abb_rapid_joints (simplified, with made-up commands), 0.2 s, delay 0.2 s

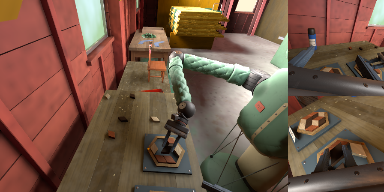R joints 97 28 -100 118 -135 41 61, 717 166 72, 50 66 -57, 80 -60 1, 34. L joints 4 69 16 126 -99 34 -5, 698 444 239, 85 -51 -11, -52 -84 -12, 110. Torso joints 515. Base. Camera 857 552 657, -4 -81 -59, -100 3 3
T_ROB_R: MoveAbsJ [97.5,28.4,-100.3,118.1,-134.8,41.4,60.5], v10, fine, tool0;
T_ROB_R: g_MoveTo 33.6;
T_ROB_L: MoveAbsJ [4.4,69.3,15.8,126.0,-98.7,34.2,-5.1], v10, fine, tool0;
T_ROB_L: g_MoveTo 110.0;
Set_torso [514.6];
Set_base [0.0,0.0,0.0];

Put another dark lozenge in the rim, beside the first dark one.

T_ROB_R: MoveAbsJ [97.1,29.0,-100.9,118.9,-134.1,39.8,59.0], v20, fine, tool0;
T_ROB_R: g_MoveTo 29.5;
T_ROB_L: MoveAbsJ [4.5,69.3,15.7,126.0,-98.8,34.2,-5.1], v10, fine, tool0;
